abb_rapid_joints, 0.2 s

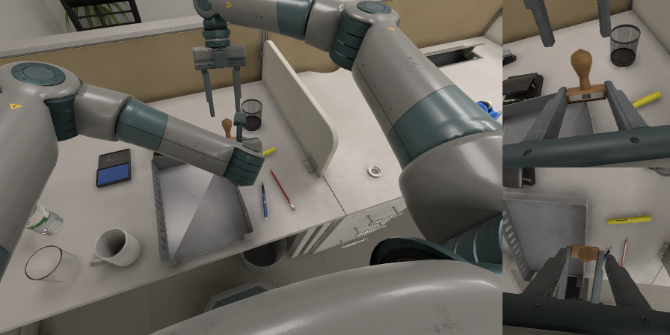R joints 88 21 -87 71 -74 102 -123, 635 -111 229, -37 7 -93, -9 -99 -4, 64. L joints 87 -2 -116 114 -151 96 -61, 584 -103 154, 80 -5 -60, -10 -99 -5, 61. Torso joints 716. Camera 125 -23 679, 54 -18 -82, -31 -95 0
T_ROB_R: MoveAbsJ [87.7,21.2,-87.0,70.9,-73.5,101.8,-123.3], vmax, fine, tool0;
T_ROB_R: g_MoveTo 63.9;
T_ROB_L: MoveAbsJ [86.8,-1.7,-115.6,114.0,-150.8,95.8,-61.0], vmax, fine, tool0;
T_ROB_L: g_MoveTo 60.8;
Set_torso [715.8];

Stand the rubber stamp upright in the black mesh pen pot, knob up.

T_ROB_R: MoveAbsJ [85.7,22.2,-87.2,73.7,-74.4,99.6,-122.1], vmax, fine, tool0;
T_ROB_L: MoveAbsJ [86.8,-1.8,-115.6,113.9,-150.9,95.8,-61.0], vmax, fine, tool0;
T_ROB_L: g_MoveTo 50.8;
